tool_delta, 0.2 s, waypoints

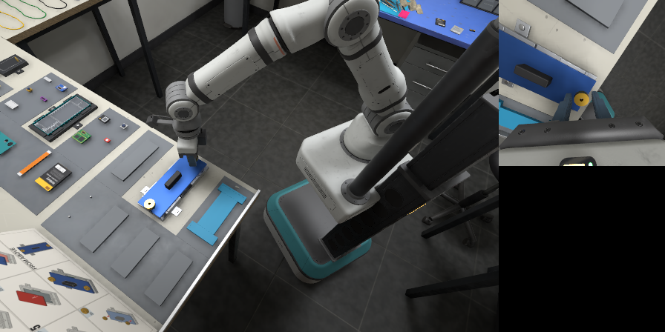R -121 659 433, 0 100 0, -2 0 100, 37. Base. Camera 700, 6 85 52, 100 -7 0

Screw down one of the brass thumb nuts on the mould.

R500499500500500501463 B500500500
